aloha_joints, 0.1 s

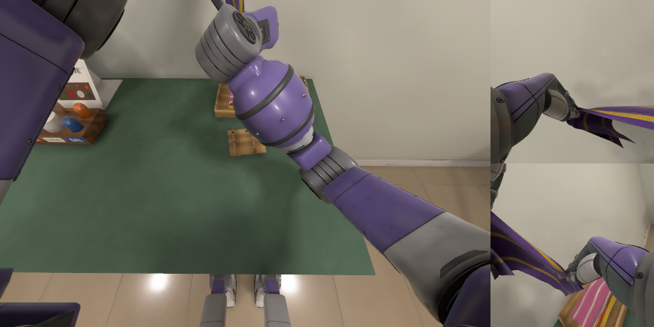R joints 74 0 -44 106 -32 -96 118, 627 -3 279, 86 33 -39, 39 -92 8, 0, tips 13 40 125, 21 51 126, 3 50 127, -12 47 122. L joints 126 2 -60 68 11 -92 8, 690 33 468, 52 65 -56, -85 39 -34, 0, tips 17 -40 125, 19 -53 126, 5 -48 126, -13 -47 122. Torso joints 408. Base. Head 0 60. Camera 161 0 451, 50 0 -87, 0 -100 0
[2.194, 0.027, -1.046, 1.190, 0.185, -1.610, 0.132, 0.00, 0.017, -0.040, 0.125, 0.019, -0.053, 0.126, 0.005, -0.048, 0.126, -0.013, -0.047, 0.122, 1.291, -0.004, -0.762, 1.852, -0.553, -1.683, 2.062, 0.00, 0.013, 0.040, 0.125, 0.021, 0.051, 0.126, 0.003, 0.050, 0.127, -0.012, 0.047, 0.122, 0.408, 0.000, 0.000, 0.000, 0.000, 1.048]

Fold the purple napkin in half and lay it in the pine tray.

[2.179, 0.036, -1.027, 1.197, 0.186, -1.602, 0.160, 0.00, 0.019, -0.072, 0.110, 0.020, -0.034, 0.117, 0.005, -0.038, 0.120, -0.013, -0.047, 0.122, 1.299, 0.039, -0.748, 1.874, -0.506, -1.670, 1.992, 0.00, 0.018, 0.072, 0.110, 0.019, 0.033, 0.118, 0.005, 0.038, 0.120, -0.012, 0.046, 0.122, 0.408, 0.000, 0.000, 0.000, 0.000, 1.048]
